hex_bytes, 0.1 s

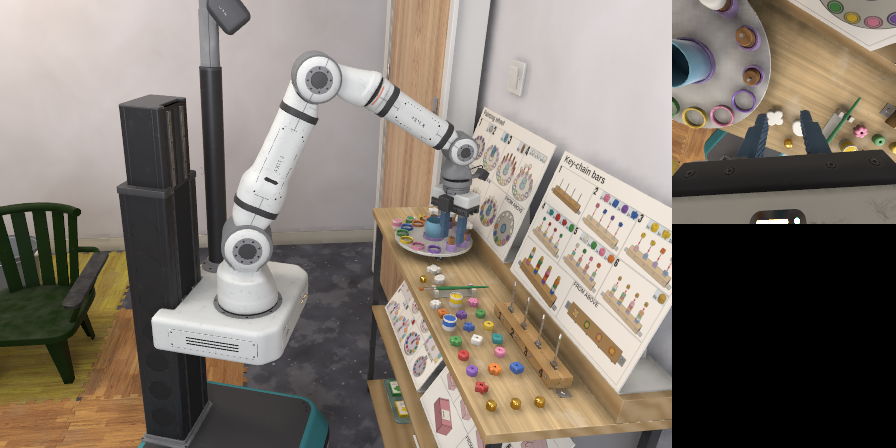R 302 555 1192, 4 100 1, 62 -2 -78, 37. Base. Camera 655, 1 41 91, 100 -2 0

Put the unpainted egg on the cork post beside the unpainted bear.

73E8338B38107F9742A8C800800800
